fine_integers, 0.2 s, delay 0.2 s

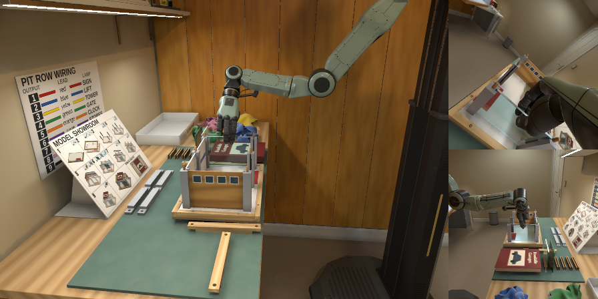R 665 54 166, 13 7 -99, 4 100 7, 0, tips 20 47 148, 31 64 149, 8 64 149, -13 52 67. Base. Camera 575 1248 581, 9 -93 -36, -100 -8 -3
66522,5398,16628,673,30102,1088,0,1967,4663,14784,3068,6405,14939,825,6387,14929,-1337,5221,6688,0,0,0

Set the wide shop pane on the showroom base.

66535,5395,16118,683,30075,1076,0,1967,4553,14788,3062,6512,14943,819,6495,14933,-1335,5225,6681,5,0,0
